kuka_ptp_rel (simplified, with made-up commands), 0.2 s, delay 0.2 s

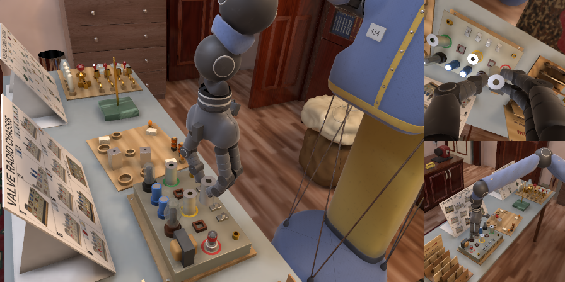R joints 111 -1 -116 77 -69 26 55, 824 161 205, -1 -1 -100, -39 92 0, 19, tips 0 -21 176, 15 20 177, -15 21 178. Torso joints 691. Base. Camera 1089 617 651, -42 -72 -55, -89 46 8

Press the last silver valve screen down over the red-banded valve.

PTP_REL {A1 -1.10, A2 -1.26, A3 -0.24, A4 -1.46, A5 0.29, A6 -0.42, A7 0.01}
GRIP(4.3)
